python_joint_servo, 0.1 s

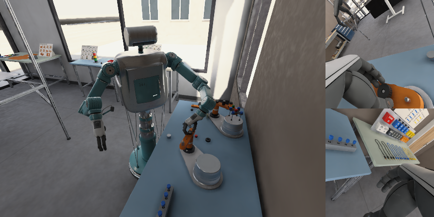R joints 14 41 6 119 32 -92 24, 450 -395 253, 0 0 -100, 98 -20 0, 59, tips 15 10 124, 21 84 125, 4 84 126. L joints 62 27 -60 67 92 -75 -68, 509 126 174, 0 1 -100, 10 99 1, 35, tips 15 -22 124, 21 -71 126, 4 -72 125. Torso joints 399. Base. Camera 1155 -378 852, -77 37 -53, 45 89 -3
right.servo_j([0.242, 0.718, 0.106, 2.084, 0.566, -1.602, 0.420])
right.gripper.move(0.059)
right.move_thumb(0.015, 0.010, 0.124)
right.move_index(0.021, 0.084, 0.125)
right.move_middle(0.004, 0.084, 0.126)
left.servo_j([1.074, 0.475, -1.055, 1.176, 1.614, -1.308, -1.181])
left.gripper.move(0.035)
left.move_thumb(0.015, -0.022, 0.124)
left.move_index(0.021, -0.071, 0.126)
left.move_middle(0.004, -0.072, 0.125)
torso.move(0.399)
base.move(0.000, 0.000, 0.000)

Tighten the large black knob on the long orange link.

right.move_thumb(0.015, 0.009, 0.124)
right.move_index(0.021, 0.083, 0.125)
left.servo_j([1.003, 0.577, -1.048, 1.404, 1.452, -1.113, -0.737])
left.gripper.move(0.031)
left.move_thumb(0.015, -0.026, 0.123)
left.move_index(0.021, -0.068, 0.125)
left.move_middle(0.004, -0.070, 0.124)
